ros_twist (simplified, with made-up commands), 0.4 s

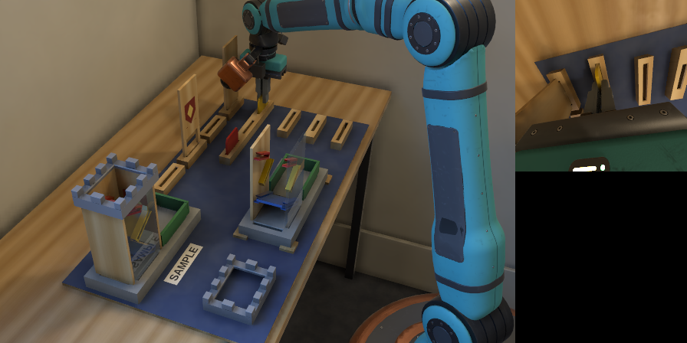R 677 -361 61, 0 0 -100, -100 -5 0, 4. Camera 120 890 842, 33 -73 -60, -91 -42 0

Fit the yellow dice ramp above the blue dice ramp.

twist: {linear: {x: -0.007, y: 0.007, z: 0.088}, angular: {x: 0.03, y: 0.04, z: -0.04}}
gripper: {position: 0.000}
